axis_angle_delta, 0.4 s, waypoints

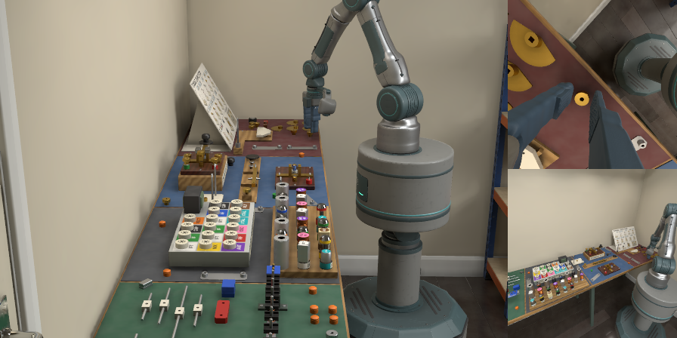R 266 -371 796, 1 -1 -100, -36 93 -1, 32. Base. Camera 842 2542 1626, -11 -94 -32, -99 12 -1

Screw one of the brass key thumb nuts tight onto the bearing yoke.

position: 0.1 -0.2 -1.9; rotation: 0.59 0.80 0.09 0.1
base: 0.0 0.0 0.0
